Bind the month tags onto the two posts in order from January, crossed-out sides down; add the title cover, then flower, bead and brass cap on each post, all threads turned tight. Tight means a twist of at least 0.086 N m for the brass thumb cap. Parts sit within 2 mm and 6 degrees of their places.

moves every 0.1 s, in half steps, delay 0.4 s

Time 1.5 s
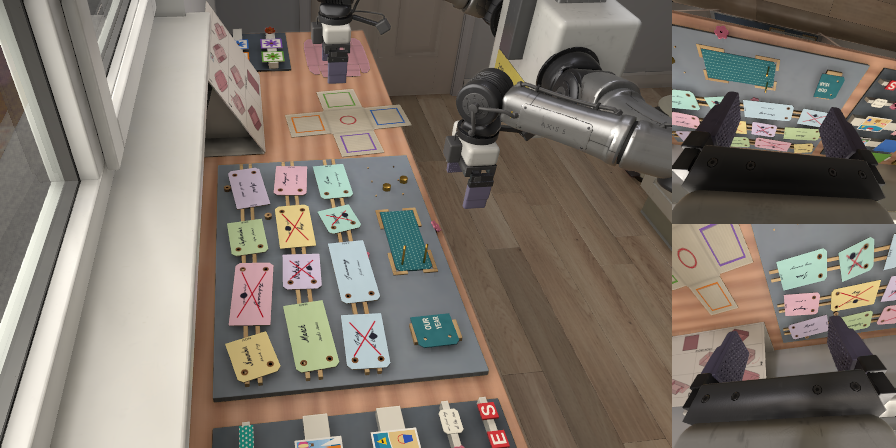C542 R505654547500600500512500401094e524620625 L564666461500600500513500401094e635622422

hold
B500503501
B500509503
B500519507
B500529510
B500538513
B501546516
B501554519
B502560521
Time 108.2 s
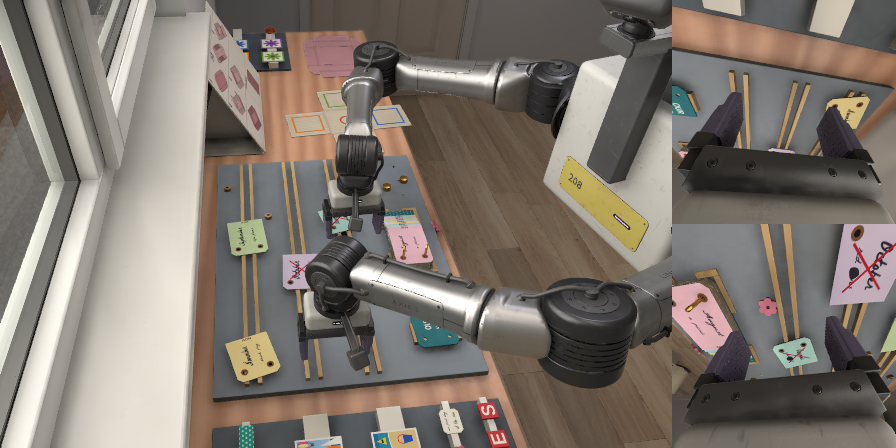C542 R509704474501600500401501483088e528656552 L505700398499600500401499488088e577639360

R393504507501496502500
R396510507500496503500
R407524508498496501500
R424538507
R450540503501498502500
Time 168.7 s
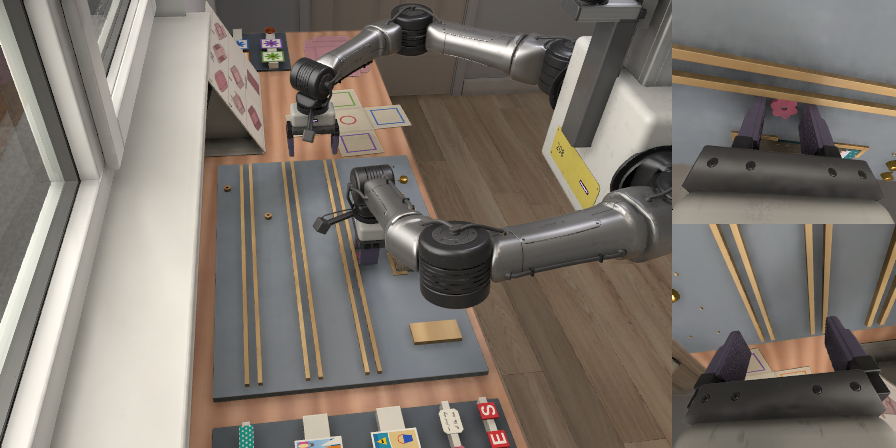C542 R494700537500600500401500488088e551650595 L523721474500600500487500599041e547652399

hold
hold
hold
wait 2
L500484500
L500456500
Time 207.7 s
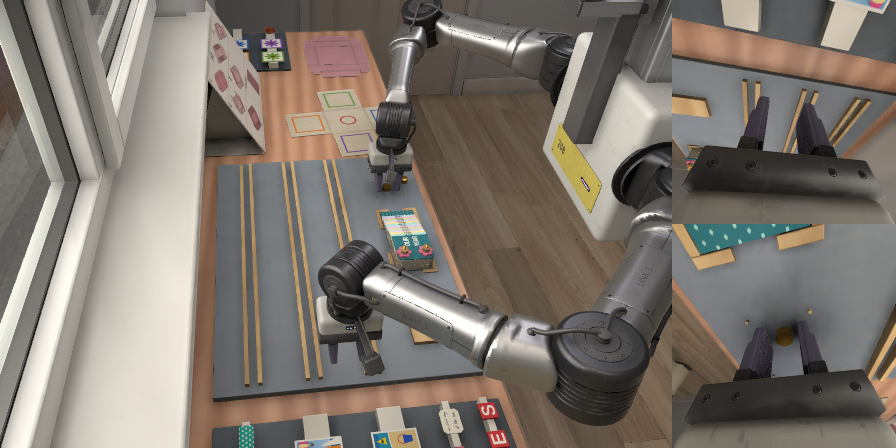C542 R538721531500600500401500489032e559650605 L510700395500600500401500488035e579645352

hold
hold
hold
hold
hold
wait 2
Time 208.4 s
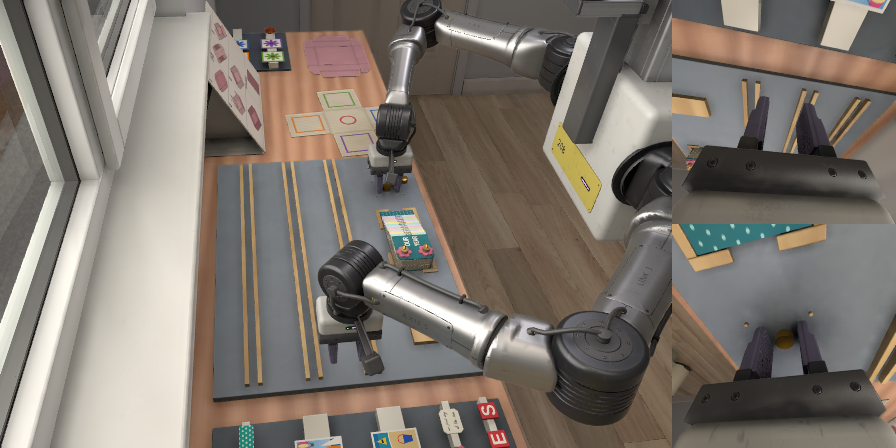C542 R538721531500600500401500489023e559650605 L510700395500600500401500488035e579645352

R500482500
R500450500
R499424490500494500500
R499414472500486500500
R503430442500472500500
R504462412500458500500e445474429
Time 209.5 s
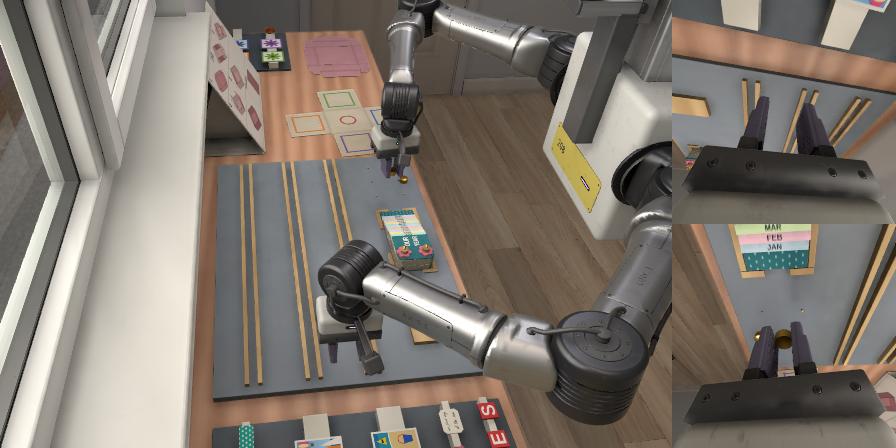C542 R539703517500600500406500465019e550640593 L510700396500600500401500488035e579645352

R506498390500446500500e466496389
R504502394498448501500
R504506402498454501500
R505510422500466500500
R504516449500480500500
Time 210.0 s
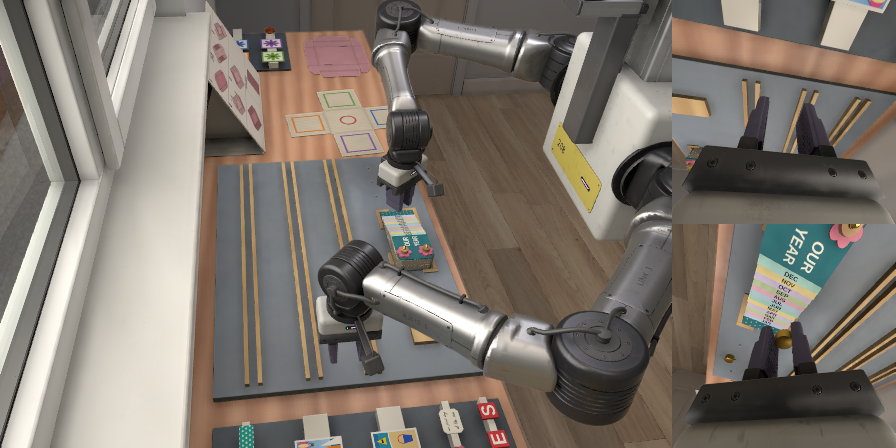C542 R540703488501600501435501424019e538640565 L510700395500600500401500488035e579645352

R502516475
R501510492
hold
hold
hold
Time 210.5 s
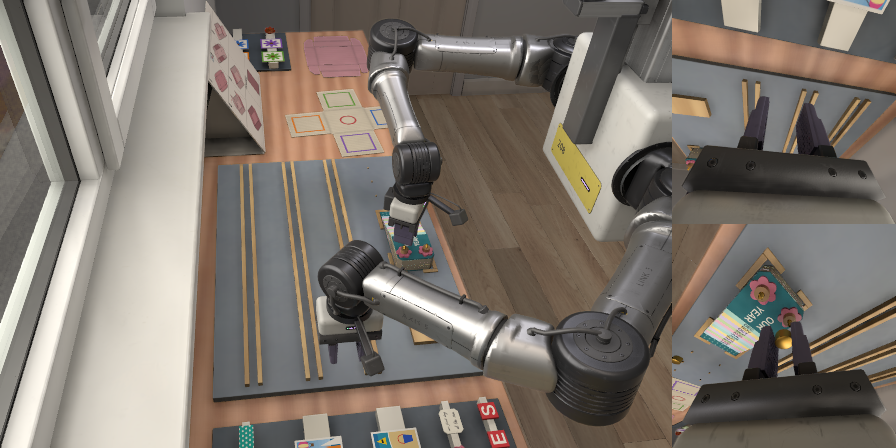C542 R542705468500600501461501408019e535643547 L510700395500600500401500488035e579645352

hold
R498502501
R498506501
R500508500
R500508500
R500508500
R500506500
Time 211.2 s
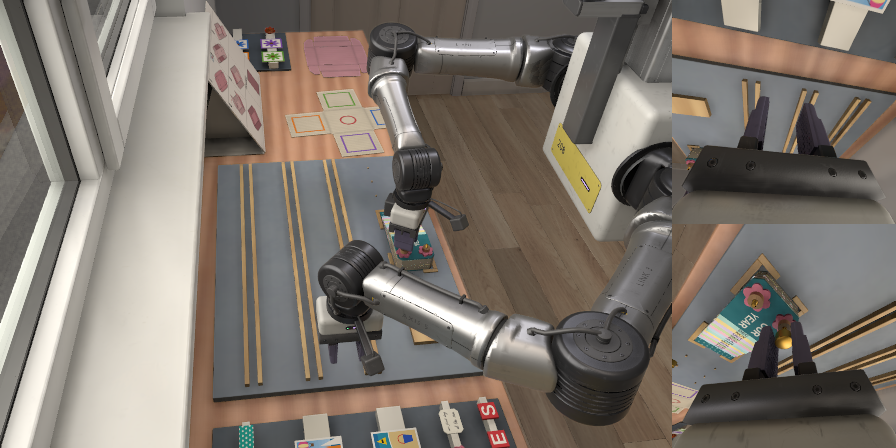C542 R541706467500600500461501408019e535644547 L510700395500600500401500488035e579645352

hold
hold
R500502500
R500502500500504500500
R500502500500534500500
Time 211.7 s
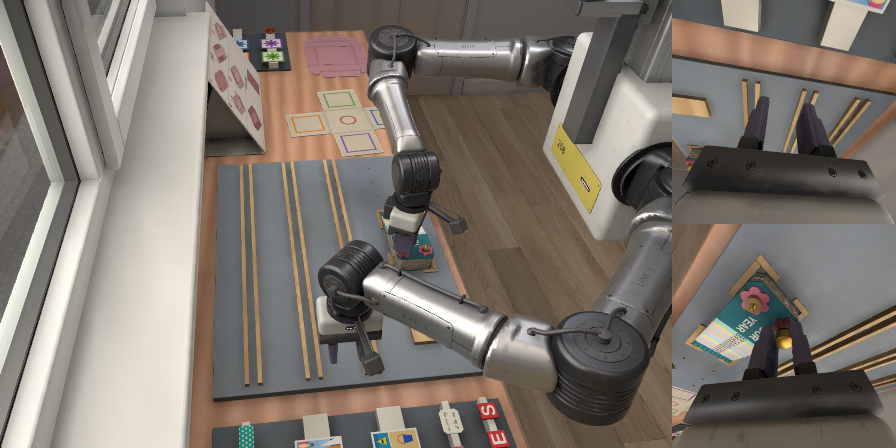C542 R542708467500600500461501408019e535645547 L510700395500600500401500488035e579645352

R500500500500568500500
R500500500500596500500
R500500500500610500500
R500500500500618500500e500500500
R500500500500620500500
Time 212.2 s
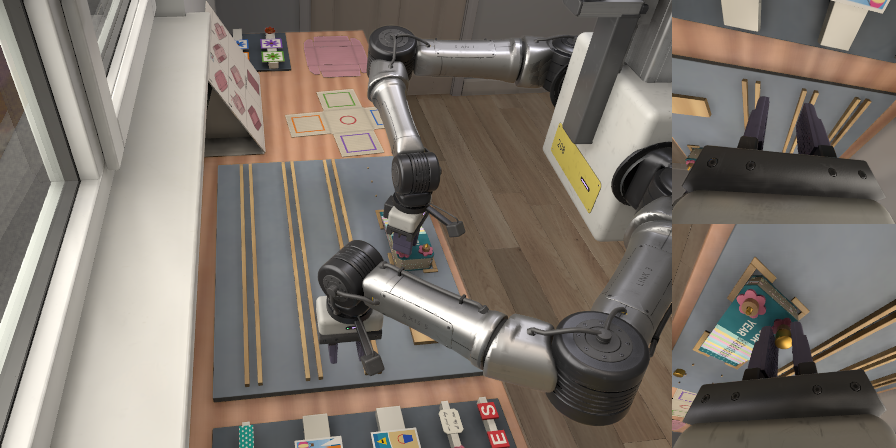C542 R541708467500600500440500420019e535645547 L510700395500600500401500488035e579645352

R500500500500622500500
R500500500500620500500
R500502500500620500500
R500502500500620500500e500502500
R500500500500622500500
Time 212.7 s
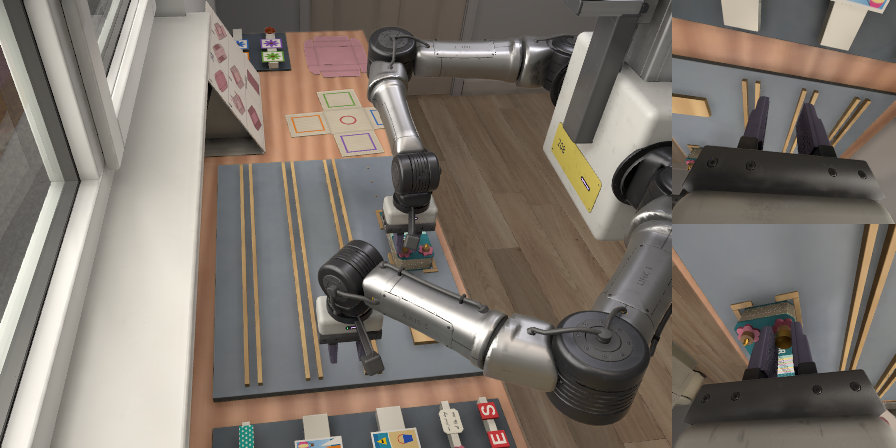C542 R541708467500600500401500511019e535646547 L510700395500600500401500488035e579645352

R500500500500622500500
R500502500500622500500
R500502500500620500500
R502500499500620500500
R502500499500618500500e500504497
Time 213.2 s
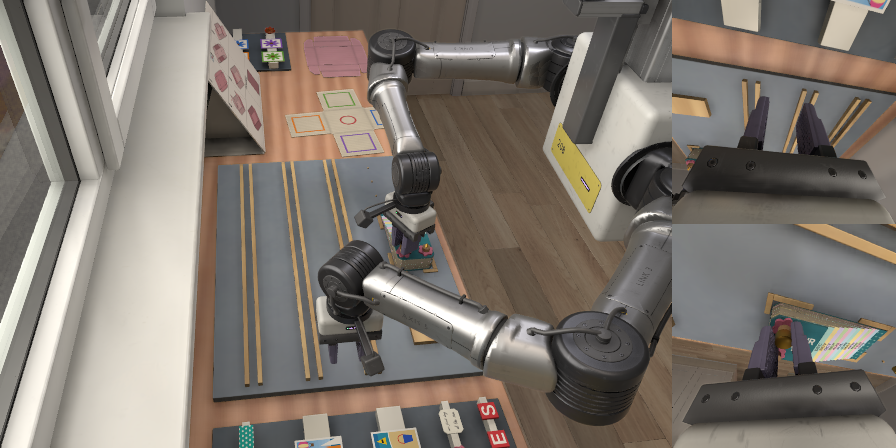C542 R541708467500600500454500589019e535647547 L510700395500600500401500488035e579645352

R500502500500608500500
R499502498500588500500
R500500500500552500500
hold
hold
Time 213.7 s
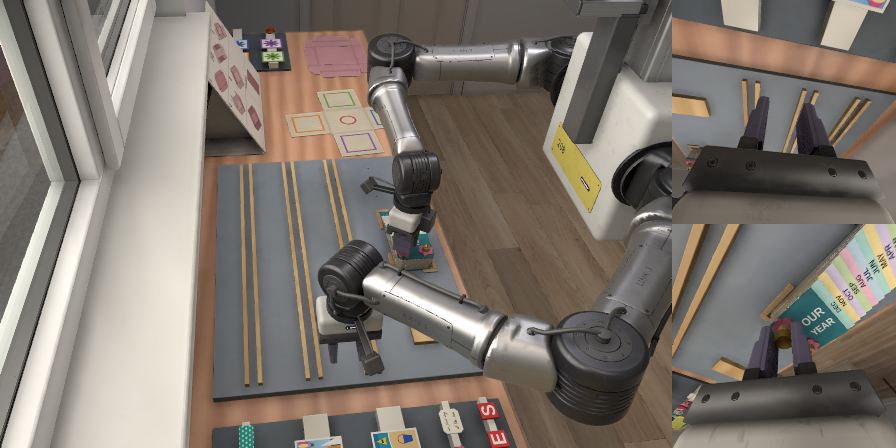C542 R542709467500600500563500577019e535650548 L510700395500600500401500488035e579645352

R500500500500500500500
R499502498500502500510
hold
R500500500500500500500
R500500500
R500500500500494500500
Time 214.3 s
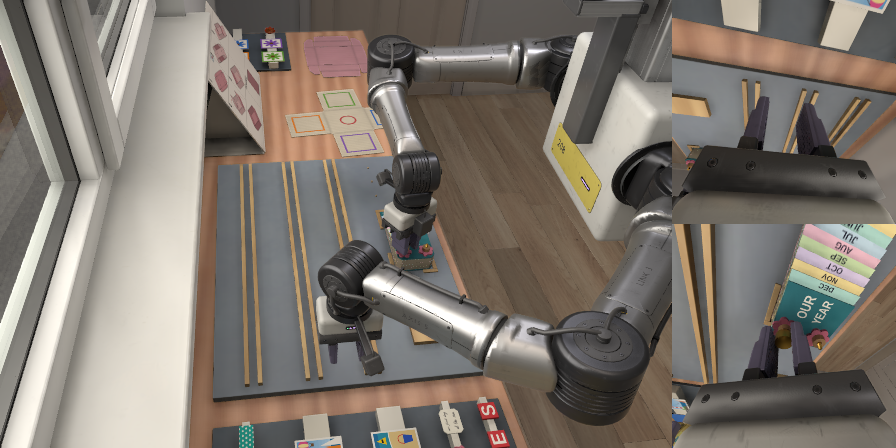C542 R542709467500600500579500561019e535650548 L510700395500600500401500488035e579645352

R500500500500468500500
R500498500500436500500
R500498500500408500500
R500500500500392500500
R500500500500386500500e500490500
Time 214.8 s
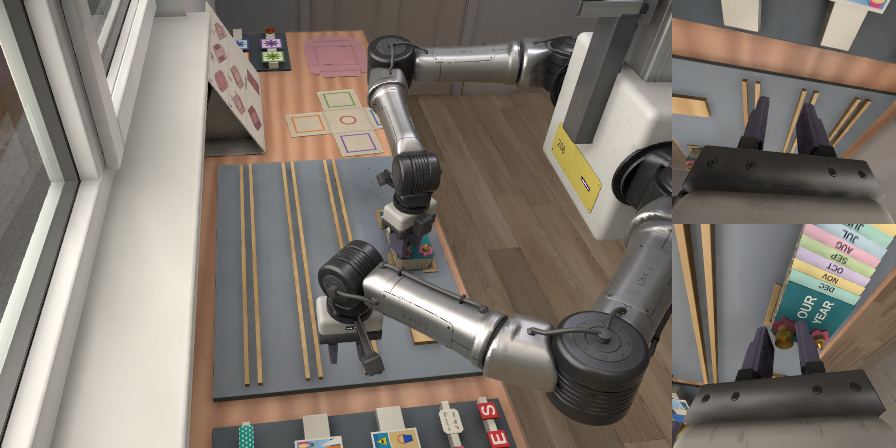C542 R541709467500600500577500563029e535650548 L510700395500600500401500488035e579645352

R500500500500384500500
R500500500500384500500
R500502500500386500500
R500498500500386500500
R500500500500384500500
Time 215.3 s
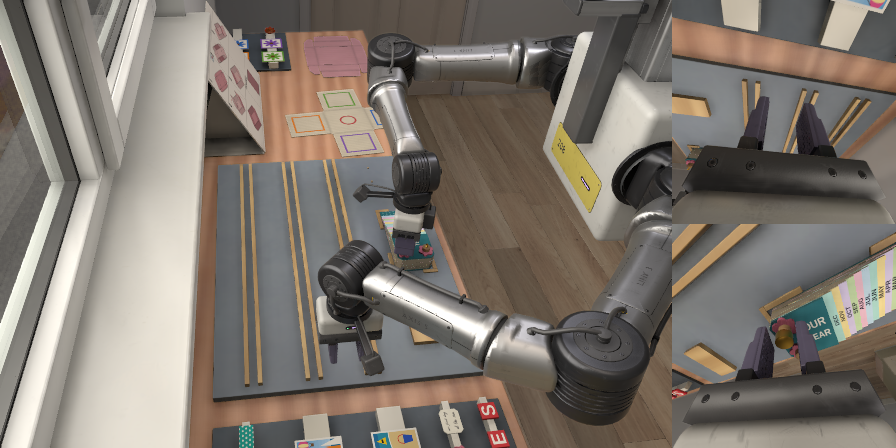C542 R542708467500600500500500600029e535648547 L510699395500600500401500488035e579644352

R500500500500384500500
R500500500500384500500
R500500500500386500500
R500500500500386500500
R500500500500384500500
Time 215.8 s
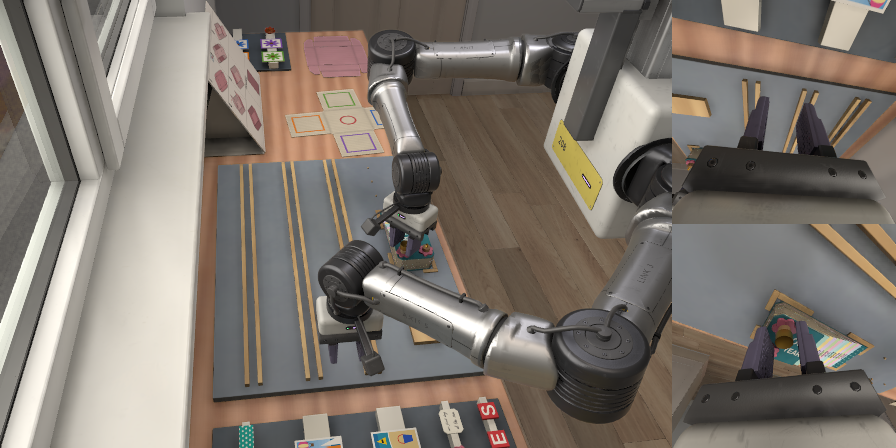C542 R541708467500600500413500550029e535647547 L510700395500600500401500488035e579644352

R500500500500384500500
R500500500500384500500
R500500500500384500500
R500500500500384500500
R500500500502386499500
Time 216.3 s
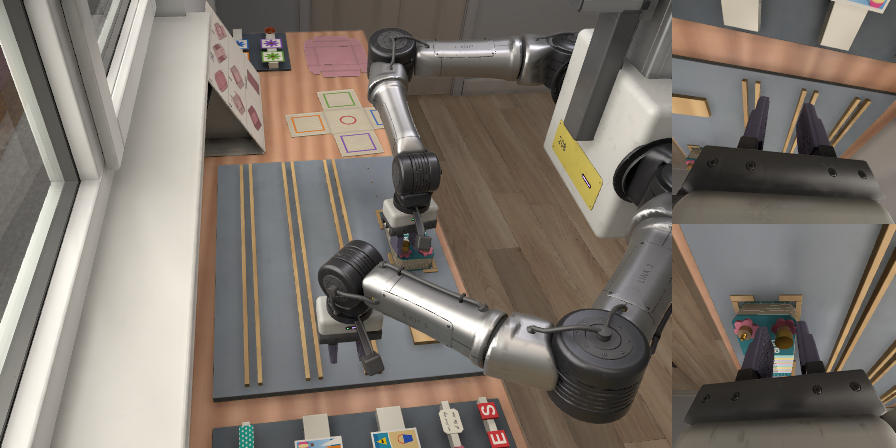C542 R542709467500600500413500451029e535646547 L510700395500600500401500488035e579644352

R500500500502386499500
R500500500500384500500e499490498
R500500500500384500500
R500500500500384500500
R500500500500384500500
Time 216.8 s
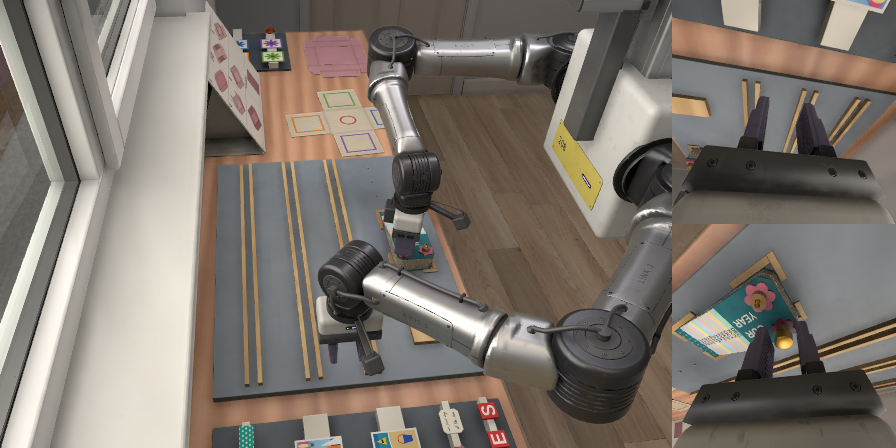C542 R542709467500600501498501400029e535645546 L510700395500600500401500488035e579644352

R498500501500388500500
R498498501500400500500
R500498500500416500500
R500500500500450500500
R500502500500482500500
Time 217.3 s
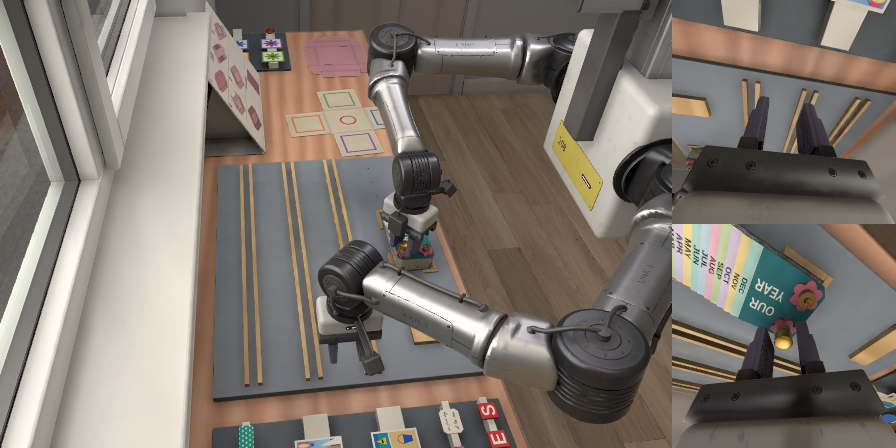C542 R542709467500600500586500448029e535643546 L510700395500600500401500488035e579644352

hold
R500500500500500500500
hold
R500498500500500500483
hold
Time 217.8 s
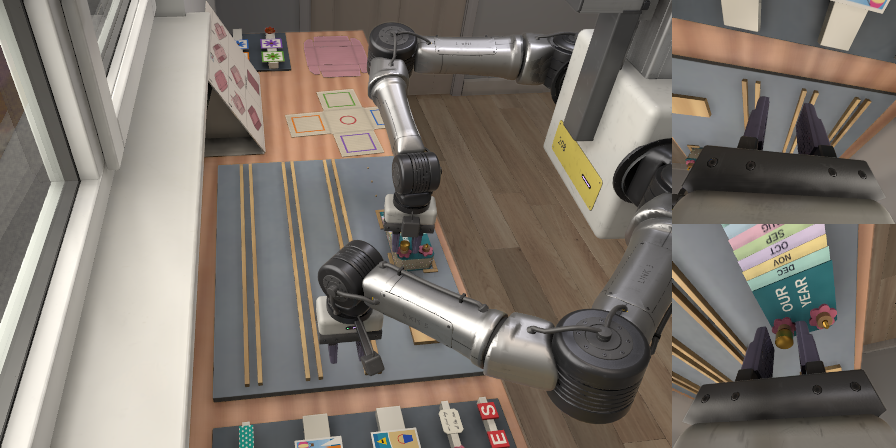C542 R541709467500600500600500495029e535643546 L510700395500600500401500488035e579644352

R500500500
hold
hold
hold
hold
hold
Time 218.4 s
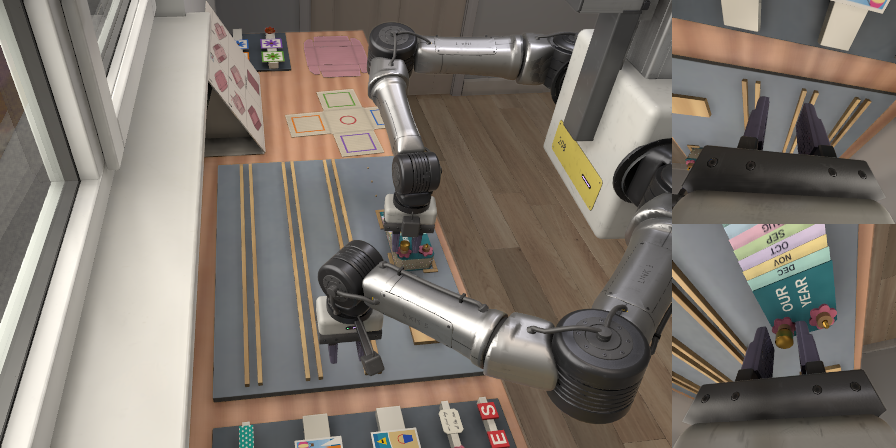C542 R541708467500600500600500495021e535643546 L510700395500600500401500488035e579644352

R500500500500506500500
R500500500500534500500
R500500500500566500500
R500500500500594500500
R500500500500612500500
R500500500500620500500
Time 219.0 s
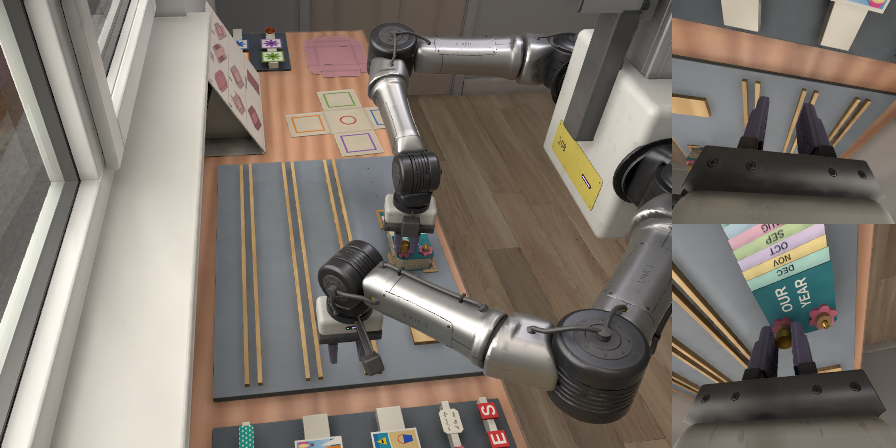C542 R541708467500600500600500491019e535643546 L510700395500600500401500488035e579644352

R500500500500620500500
R500500500500620500500e500502500
R500500500500620500500
R500500500500620500500
R500500500500622500500
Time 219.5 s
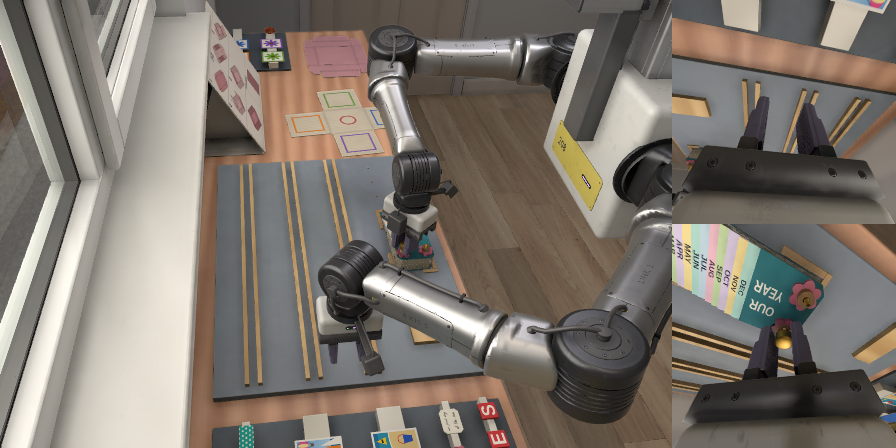C542 R541708467500600500553500415019e535645547 L510700395500600500401500488035e579644352

R500500500500622500500
R500500500500620500500e500500500
R500500500500620500500
R500500500500620500500
R500500500500620500500
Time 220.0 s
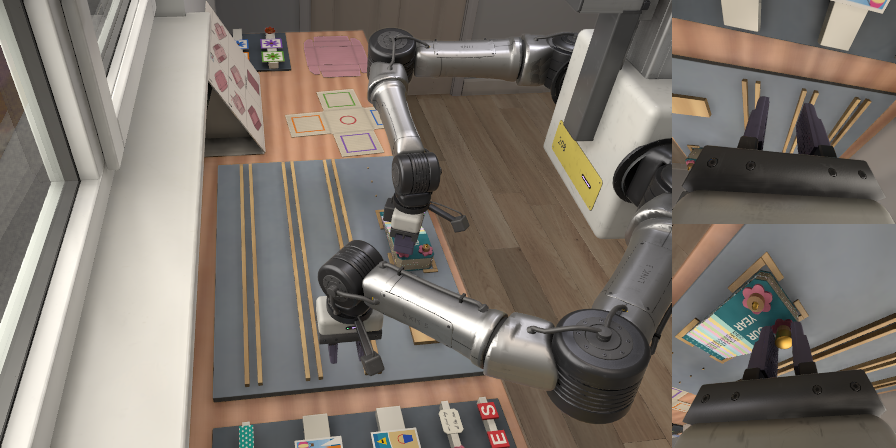C542 R541709467500600500450500414019e535647547 L510700395500600500401500488035e579644352

R500500500500620500500
R500500500500622500500
R500500500500620500500
R500500500500620500500
R500500500500620500500
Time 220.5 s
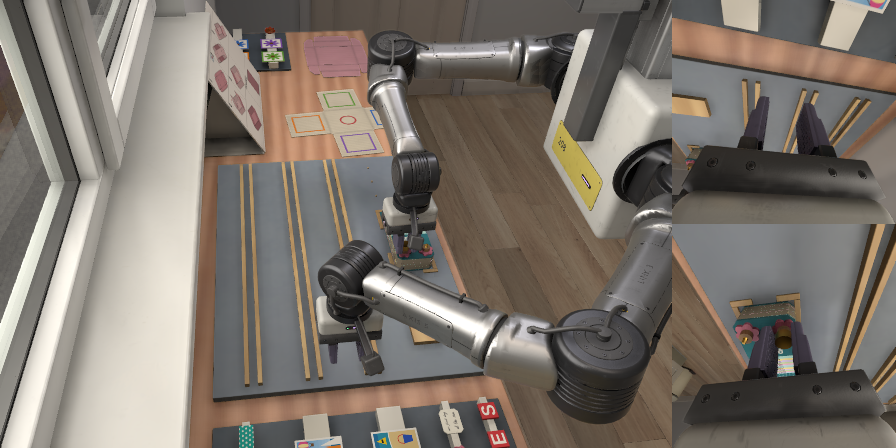C542 R541709467500600500400500493019e535648547 L510700395500600500401500488035e579644352

R500500500500622500500e500504500
R500500500500622500500
R500500500500620500500
R500500500500620500500
R500500500500620500500
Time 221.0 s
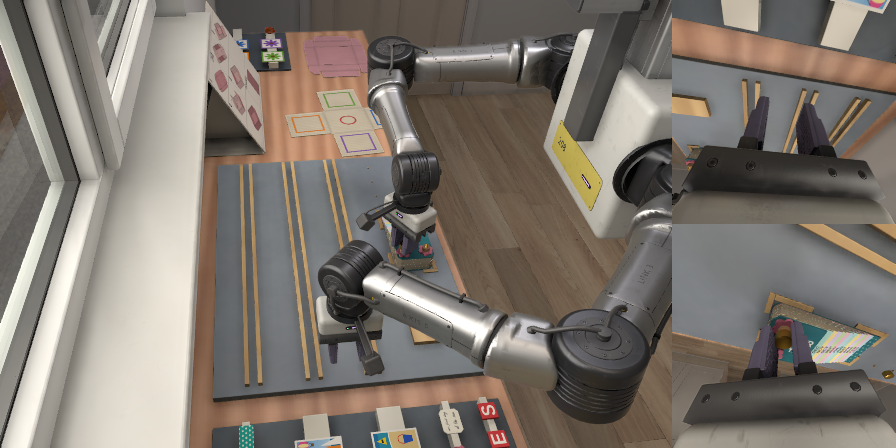C542 R541709467500600500447500585019e535651548 L510700395500600500401500488035e579644352

R500500500500618500500
R500500500500606500500
R500500500500588500500
R500500500500552500500
R500500500500520500500
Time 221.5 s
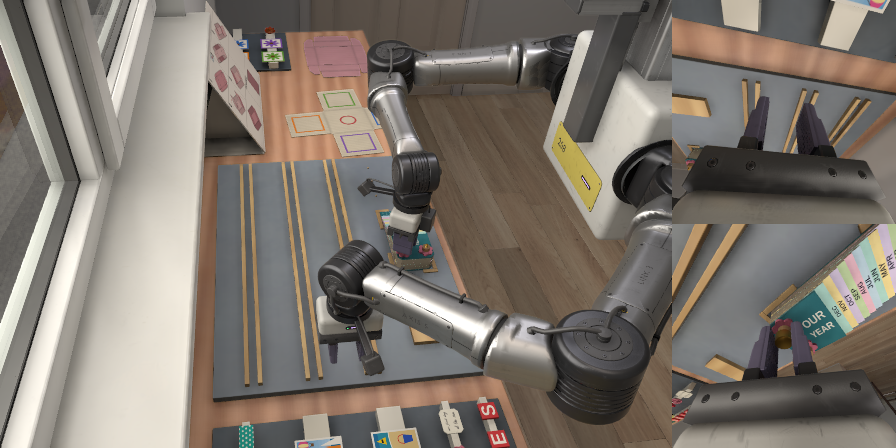C542 R541709467500600500560500580019e536655548 L510700395500600500401500488035e579644352

hold
hold
R500500500500500500510
hold
hold
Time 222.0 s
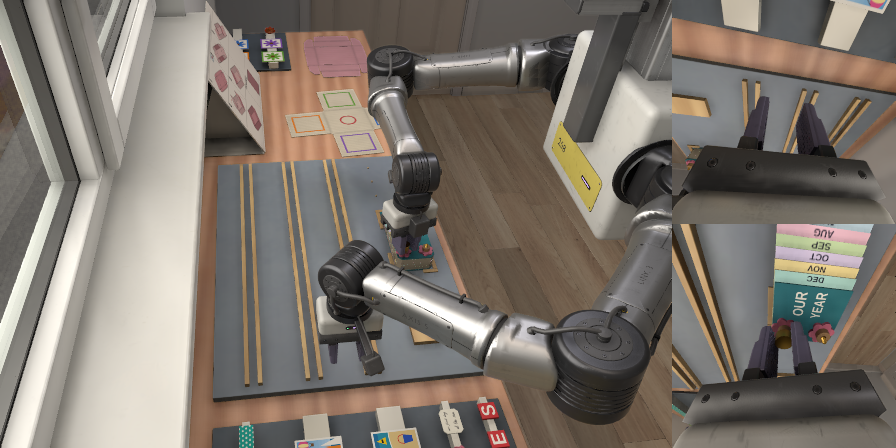C542 R541709467500600500592500540019e536656549 L510700395500600500401500488035e579644352

hold
hold
hold
R502500499500494500500
R502500499500466500500
R500500500500432500500
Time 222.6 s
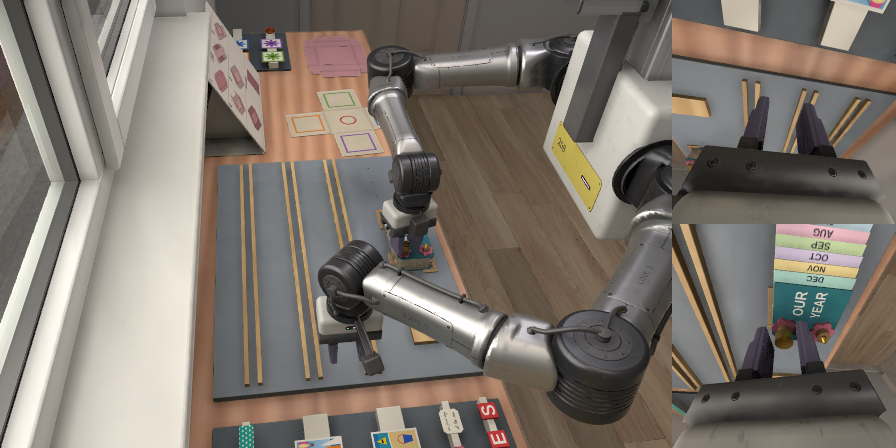C542 R541709467500600500592500540029e536656549 L510700395500600500401500488035e579644352

R500500500500404500500e499482498
R500500500500390500500
R499500498500382500500
R500500500500380500500
R500498500500378500500
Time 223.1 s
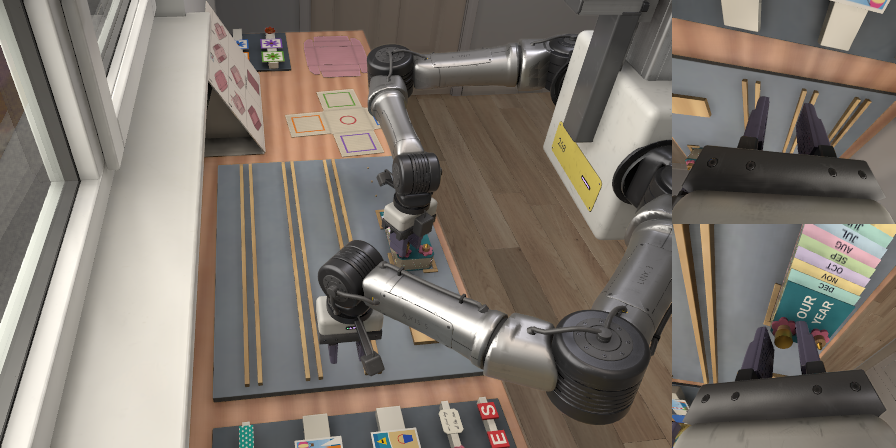C542 R542709467500600500567500574029e536655548 L510700395500600500401500488035e579644352

R500500500500380500500
R500500500500380500500
R500500500500380500500
R500500500500378500500
R498500501500380500500e499484498
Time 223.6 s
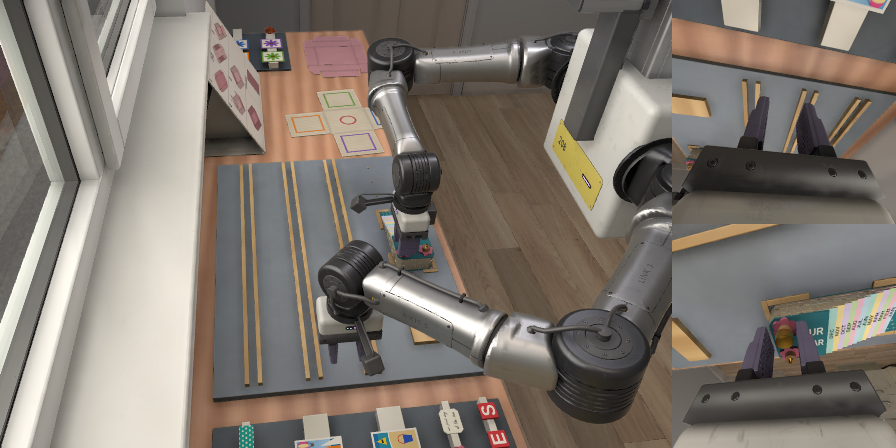C542 R542709467500600500466500594029e535652548 L510700395500600500401500488035e579644352

R498500501500380500500
R500500500500380500500
R502500499500380500500
R500500500500380500500
R500500500500378500500
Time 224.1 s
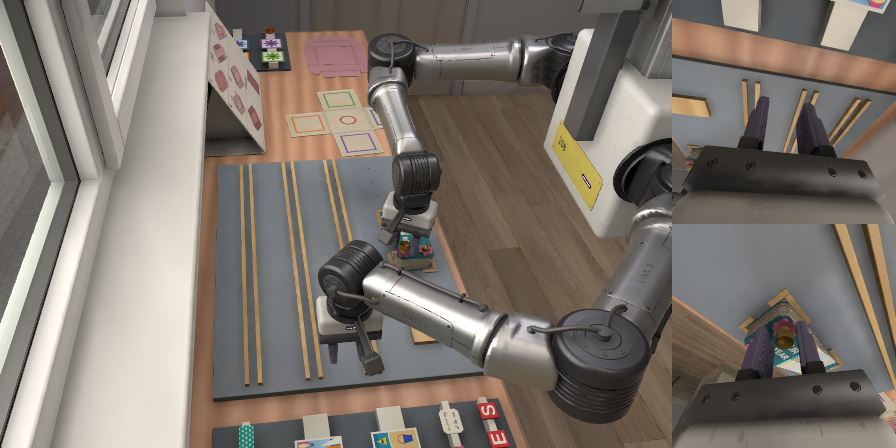C542 R541709467500600500401500514029e535648547 L510700395500600500401500488035e579644352

R500500500500378500500
R500500500502380499500
R500500500502380499500
R500500500500380500500
R500500500500380500500e499486498
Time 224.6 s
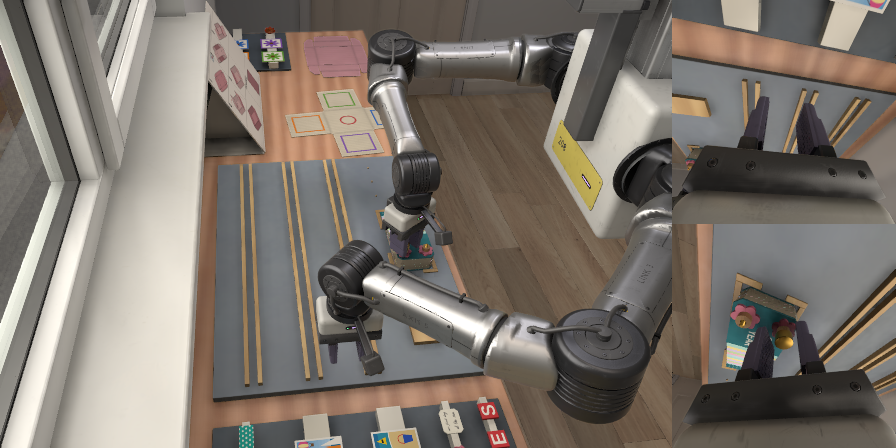C542 R541709467500600500433500426029e535647547 L510700395500600500401500488035e579644352

R498500501500380500500
R500498500500380500500
R500498500500380500500
R500500500500382500500
R500500500500394500500
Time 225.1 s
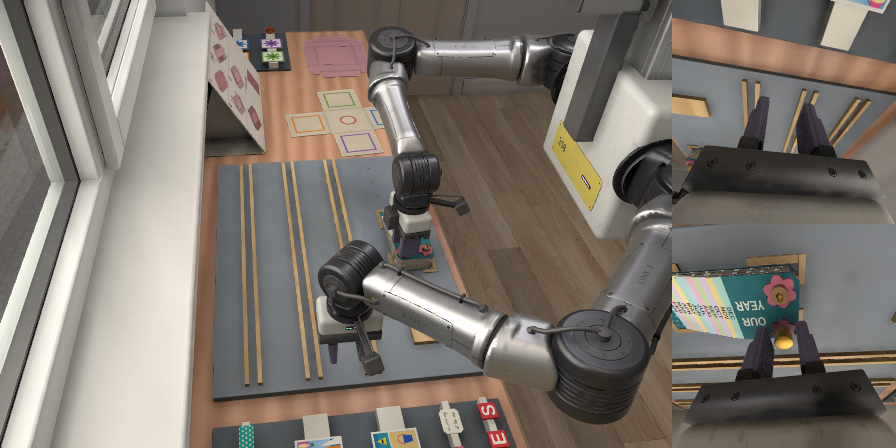C542 R541709467500600500544500410029e535645546 L510700395500600500401500488035e579645352

R500500500500412500500
R500500500500448500500
hold
hold
R500500500500500500500
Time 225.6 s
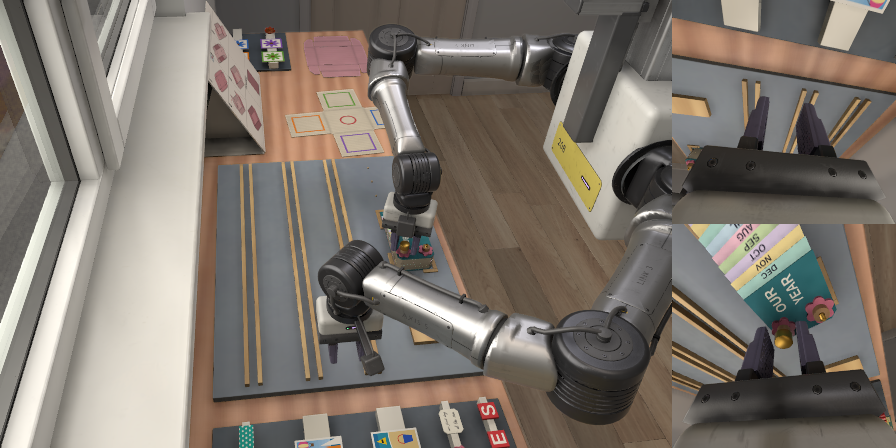C542 R541709467500600500599500487029e535644546 L510700395500600500401500488035e579645352

hold
hold
R500500500500500500483
hold
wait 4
R500500500500506500500
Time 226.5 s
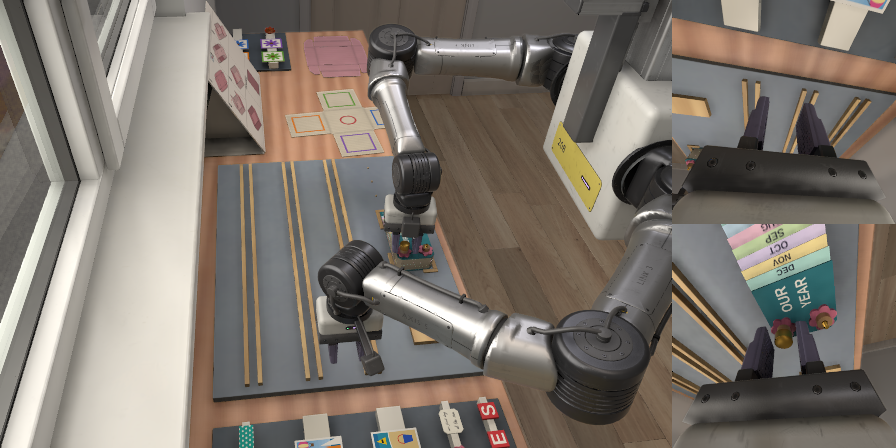C542 R541709467500600500600500495023e535644547 L510700395500600500401500488035e579645352

R500500500500534500500e499496498
R500500500500568500504
R500500500500596500500
R500500500500612500500
R500500500500618500500
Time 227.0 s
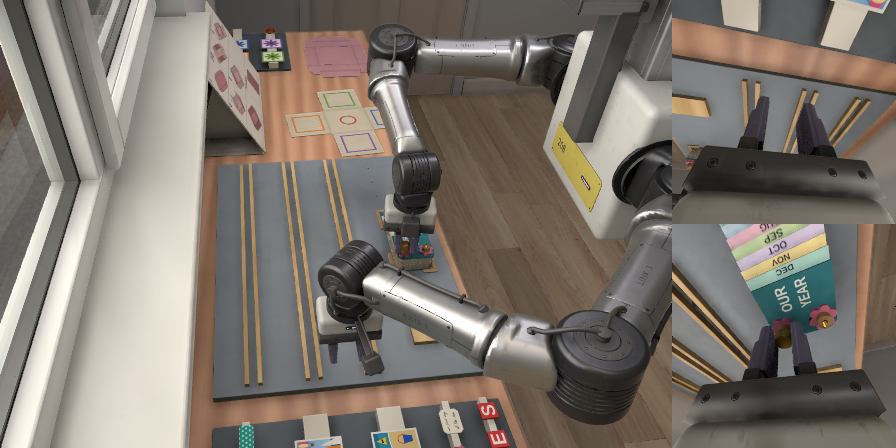C542 R541709467500600500599500486019e535644546 L510700395500600500401500488035e579644352

R500500500500620500500e500502503
R500500500500620500500
R500500500500620500500
R500500500500620500500
R500500500500620500500e500502500
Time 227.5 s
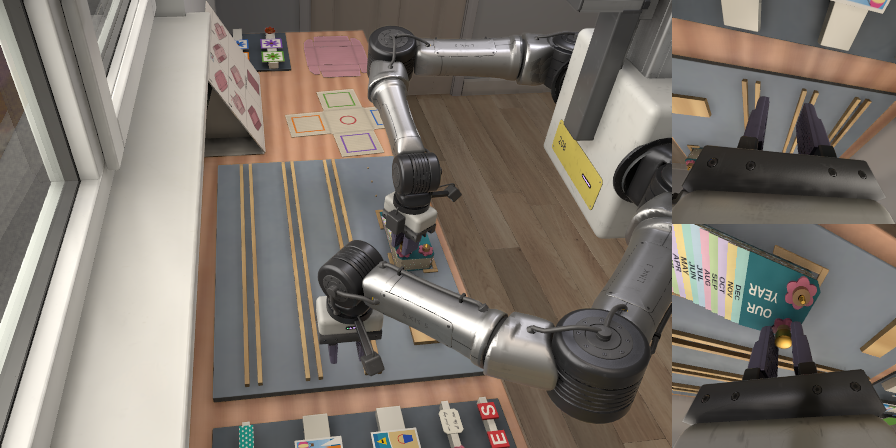C542 R541709467500600500553500415019e535645547 L510700395500600500401500488035e579644352

R500500500500620500500
R500500500500622500500
R500500500500622500500
R500500500500620500500
R500500500500620500500
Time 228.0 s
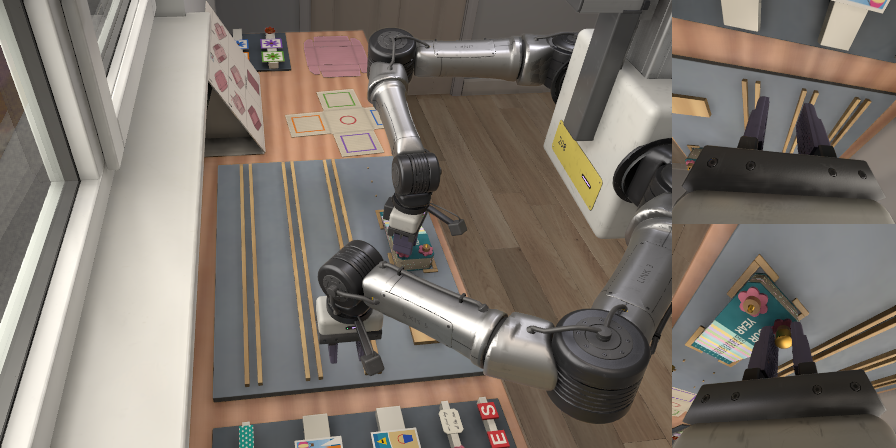C542 R541709467500600500441500419019e535646547 L510700395500600500401500488035e579644352

R500500500500620500500
R500500500500620500500e500504500
R499500498500620500500
R499500498500620500500
R499500498498622501500
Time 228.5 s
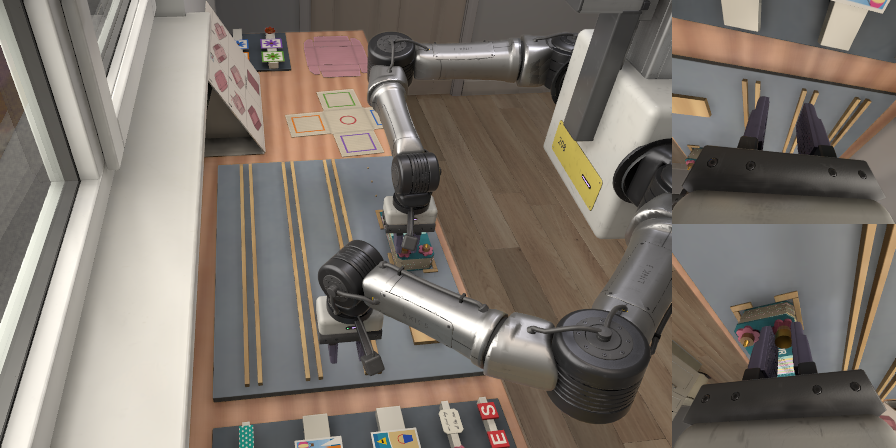C542 R542709467500600500401500515019e535649548 L510700395500600500401500488035e579644352

R500500500500622500500
R500500500500620500500
R500500500500620500500
R500500500500620500500
R500500500500620500500
